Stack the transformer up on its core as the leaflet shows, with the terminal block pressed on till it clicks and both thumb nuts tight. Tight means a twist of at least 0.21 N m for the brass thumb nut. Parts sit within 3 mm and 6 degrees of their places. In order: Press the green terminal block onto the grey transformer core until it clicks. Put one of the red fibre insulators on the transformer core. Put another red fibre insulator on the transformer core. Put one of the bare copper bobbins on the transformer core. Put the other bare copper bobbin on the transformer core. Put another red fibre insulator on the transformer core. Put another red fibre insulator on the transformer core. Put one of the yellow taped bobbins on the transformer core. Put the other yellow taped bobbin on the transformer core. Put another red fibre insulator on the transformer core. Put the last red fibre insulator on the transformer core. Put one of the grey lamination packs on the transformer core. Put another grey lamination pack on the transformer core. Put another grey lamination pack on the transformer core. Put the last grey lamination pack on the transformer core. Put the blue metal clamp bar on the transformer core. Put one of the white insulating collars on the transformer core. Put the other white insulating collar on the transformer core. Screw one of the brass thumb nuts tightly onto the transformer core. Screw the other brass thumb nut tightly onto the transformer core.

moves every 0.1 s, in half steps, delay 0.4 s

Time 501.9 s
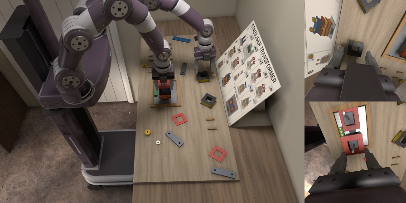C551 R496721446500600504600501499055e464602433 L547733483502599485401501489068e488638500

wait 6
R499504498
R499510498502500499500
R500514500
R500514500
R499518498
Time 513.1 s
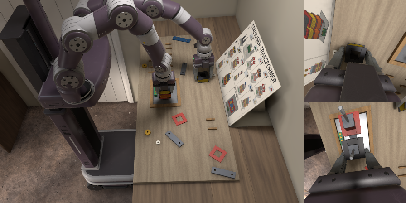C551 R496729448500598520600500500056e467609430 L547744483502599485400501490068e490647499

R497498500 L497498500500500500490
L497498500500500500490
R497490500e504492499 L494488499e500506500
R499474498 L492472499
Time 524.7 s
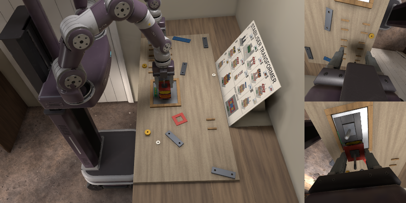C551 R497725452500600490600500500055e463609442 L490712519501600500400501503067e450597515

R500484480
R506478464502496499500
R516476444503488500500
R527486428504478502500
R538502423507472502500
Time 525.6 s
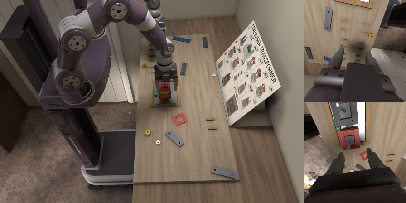C551 R500721441500600492600501509068e463605433 L490712519501600500400501503067e450597515

R520540463503484498500
R512538476
R508530487499498498500
R502520493
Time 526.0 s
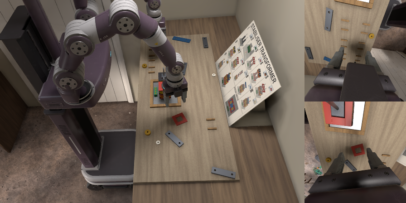C551 R509727426499600499595501531068e471611423 L490712519501600500400501503067e450597515

R499512498
hold
hold
hold
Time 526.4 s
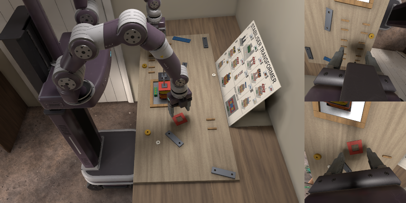C551 R512735420500600500592500538068e476617419 L490712519501600500400501503067e450597515

hold
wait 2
R497518500
R497536500
R497542500
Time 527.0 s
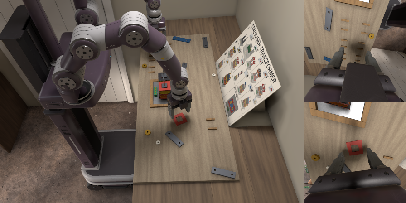C551 R512737420500600500592500538068e476619419 L490712519501600500400501503067e450597515

R499540498
R497532500
R497522500
hold
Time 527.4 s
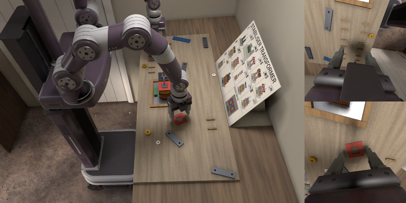C551 R512742420500600500592500538068e478622419 L490712519501600500400501503067e450597515

hold
R497498500
hold
R497498500501500502460
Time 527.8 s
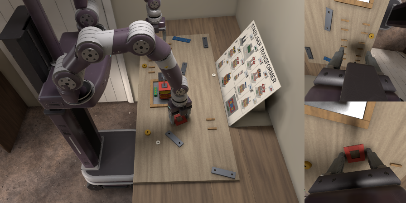C551 R512748420500600500592500538068e480628419 L490712519501600500400501503067e450597515

R497498500501500502460
R500498500500500500460
R500500500499500498490
R498496501502500499490
R495480504502500499490
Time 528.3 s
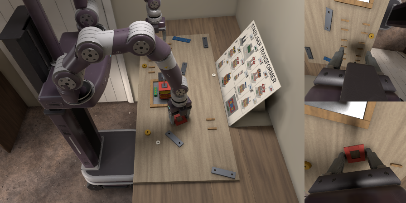C551 R512748420500600500592501538055e481628419 L490712519501600500400501503067e450597515

R495460506
R491434519500504500500
R486414535498510501500
R481404549498514501500
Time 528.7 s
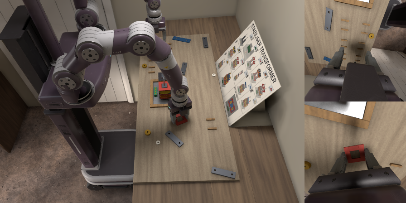C551 R512748420500600500592500538055e481628419 L490712519501600500400501503067e450597515

R480404557501518502500
R479404560501520502500
R479408563501520502500
R475414571501520502500
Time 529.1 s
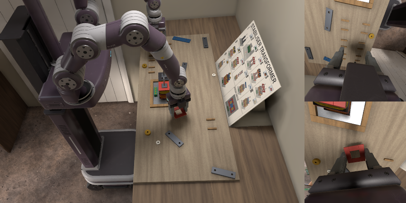C551 R511738423501600500593499536055e475617422 L490712519500600500400500503067e450597515

R472424577501520502500
R469442590501520502500
R466464599501518502500
R467494601501518502500
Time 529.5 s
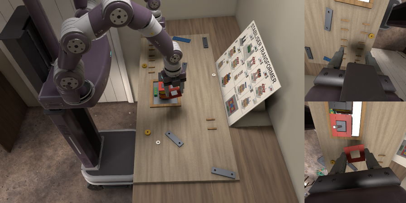C551 R507716437501600500598499522055e464603428 L490712519500600500400500503067e450597515

R470520594501516502500
R477548564501512502500
R486566532
R494566512
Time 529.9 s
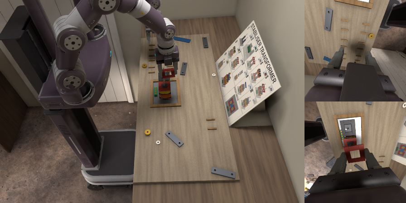C551 R501703455501600499600499508055e455597435 L490712519500600500400500503067e450597515

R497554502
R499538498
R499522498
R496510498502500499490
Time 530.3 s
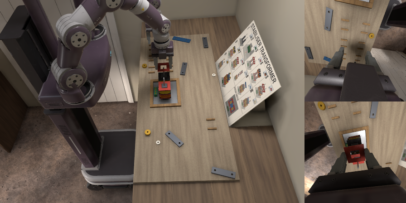C551 R497712470499600499600501500055e457603445 L490712520501600500400501503067e450597515

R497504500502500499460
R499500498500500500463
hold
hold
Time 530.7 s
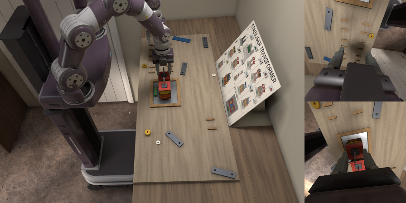C551 R497721470500600500600500500045e460608447 L490712519501600500400501503067e450597515

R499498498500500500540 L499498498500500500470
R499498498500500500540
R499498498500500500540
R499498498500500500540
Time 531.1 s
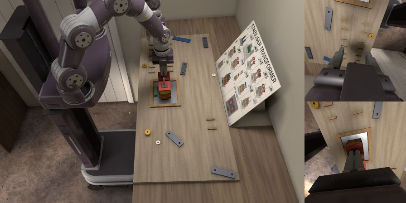C551 R497722470500600500600500500006e460608447 L490712519501600500400501503067e450597515

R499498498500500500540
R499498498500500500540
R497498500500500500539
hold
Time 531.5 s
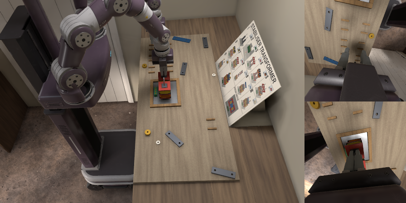C551 R497722470500600500600500500006e460608447 L490712519500600500400500503037e450597515

hold
hold
R500494493 L502500496
R500484480 L513508491
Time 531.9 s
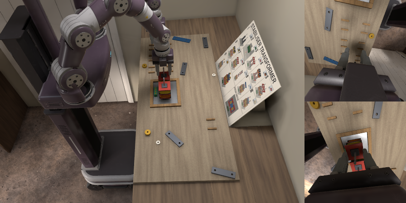C551 R497722470500600500600500500047e460608447 L490712519500600500400500503037e450597515

R504470465 L530516483500504500500
R514454445500496500500 L550526473500508500500
R522444429499488498500 L566534464502512499500
R531440420496478495500 L575538460500514497500
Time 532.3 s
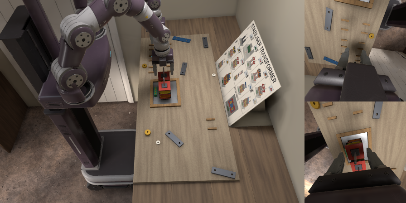C551 R497721470500600500600500500068e460608447 L490712519500600500400500503037e450597515

R536442417497472492500 L578538461499514498500
R538446413495468494500 L574538463499514498500
R543456409495468494500 L568538465499514498500
R545470405492466493500 L559538469500512497500
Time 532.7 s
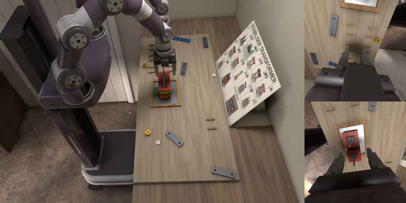C551 R500713459501600500600499504068e458602439 L500717514500600500400500508037e460604512

R548488403492466493500 L547536476500508497500
R548508403492466493500 L530534483
R546522404492468493500 L517530490
R546530407492468493500 L509522496
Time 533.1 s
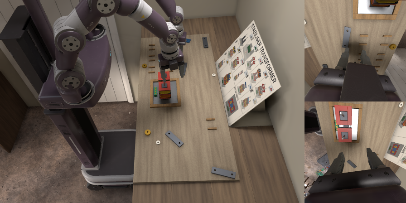C551 R508702441506600499597495525068e456596428 L516726507499600500402499519037e472615508

R546534407491466491500 L502512499
R545536405491466491500 L497504500499500498500
R544536408490468493500
R544536408490468493500
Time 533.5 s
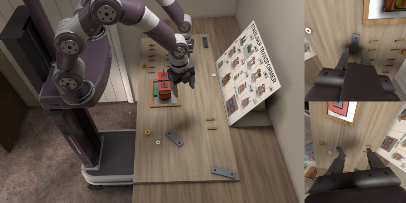C551 R518703421511599497587492548068e460598420 L523734503500600500402500522037e478624506

R546536407490466493500
R546536407490466493500
R546536407490468493500
R546536407488468494500
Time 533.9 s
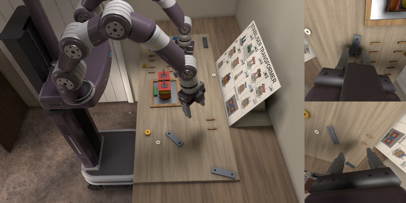C551 R528710402516599495573491568068e468605410 L524736502500600500402500522037e478625506

R544536408488468494500 L498498501
R544534411487470492500
R540532416490476493500
R536532427492484496500
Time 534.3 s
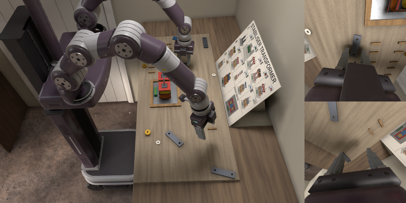C551 R538718382521597494554493584068e474615399 L524736502500600500402501522037e478625506

R529534442495490496500
R520534460
R511532475
R506524488
